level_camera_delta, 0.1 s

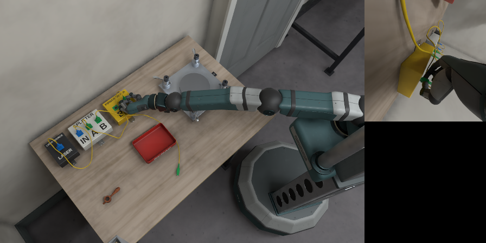R -179 1146 634, -66 34 67, -72 -3 -70, 0, tips 13 36 106, 18 57 109, 7 45 62. Base. Camera 1199, 6 91 42, 100 -6 0

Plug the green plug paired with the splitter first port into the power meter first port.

R500503501500500500499t507526481i506475478m500500500
